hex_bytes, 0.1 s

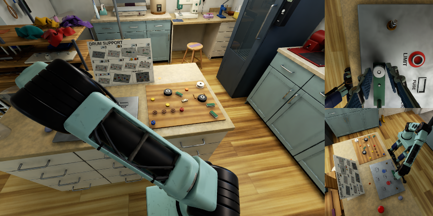R -402 552 369, 1 100 0, -34 0 94, 36. Base. Camera 611, 0 74 67, 100 0 0

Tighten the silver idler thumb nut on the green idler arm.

7FC7F98047FE7FF597BE7800800800
